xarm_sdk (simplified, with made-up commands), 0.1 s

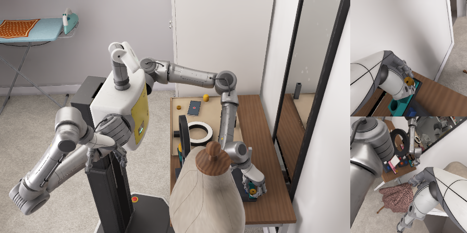R 129 -427 570, -3 -22 -97, 76 63 -17, 104, tips 9 -10 133, 25 112 135, 7 113 135, -11 113 131. L 659 -120 153, -2 0 -100, -95 33 2, 21, tips 16 -33 134, 26 -67 135, 7 -73 135, -11 -43 66. Base. Camera 588 -1190 1515, -19 73 -65, 98 22 -4
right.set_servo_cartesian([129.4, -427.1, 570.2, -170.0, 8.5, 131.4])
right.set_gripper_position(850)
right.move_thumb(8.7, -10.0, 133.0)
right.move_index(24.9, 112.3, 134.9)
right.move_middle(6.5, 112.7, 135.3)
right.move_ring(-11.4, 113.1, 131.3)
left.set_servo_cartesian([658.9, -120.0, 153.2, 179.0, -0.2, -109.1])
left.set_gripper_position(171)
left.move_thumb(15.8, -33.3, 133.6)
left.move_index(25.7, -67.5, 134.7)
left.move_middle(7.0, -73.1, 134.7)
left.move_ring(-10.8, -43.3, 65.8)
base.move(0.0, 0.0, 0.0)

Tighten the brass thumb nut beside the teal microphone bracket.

right.set_servo_cartesian([129.4, -427.5, 570.2, -169.9, 8.5, 131.4])
right.move_thumb(8.8, -9.9, 133.1)
right.move_index(24.9, 112.2, 134.9)
right.move_middle(6.5, 112.7, 135.4)
right.move_ring(-11.4, 113.0, 131.4)
left.set_servo_cartesian([658.4, -118.3, 153.1, 179.1, -0.9, -135.6])
left.set_gripper_position(49)
left.move_thumb(15.7, -43.1, 130.6)
left.move_index(24.6, -64.8, 134.4)
left.move_middle(6.9, -67.4, 132.9)
left.move_ring(-10.8, -44.3, 62.8)
